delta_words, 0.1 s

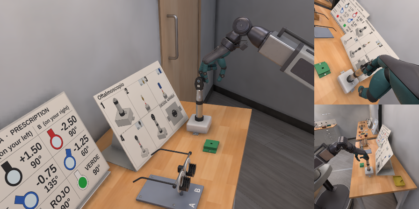R 200 425 1079, 0 100 0, -100 0 -1, 37, tips 15 20 122, 23 70 122, 6 74 123, -9 32 78, -18 32 70. Base. Camera 646, -2 44 90, 100 5 0

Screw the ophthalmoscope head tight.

R left 3 near 22 ccw 4 open 1t500500500i501501500m500500500r500500499l500500501 B500500500
